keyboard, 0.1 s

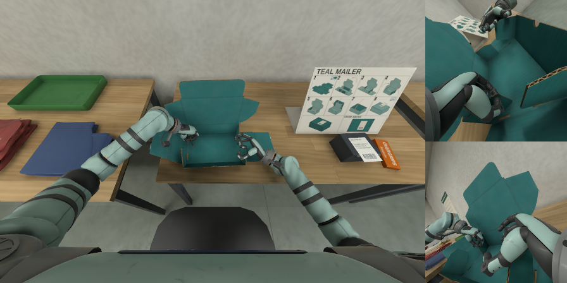R 92 492 285, -99 14 -7, -10 -25 96, 35, tips 13 7 94, 13 72 94, 5 36 62. L -99 552 356, 0 100 2, -94 0 -35, 0, tips 13 -33 91, 16 -45 91, 6 -38 50. Base. Head 0 52. Camera 595, 0 84 54, 100 0 0

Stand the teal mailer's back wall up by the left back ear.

R> f3 w9 k2
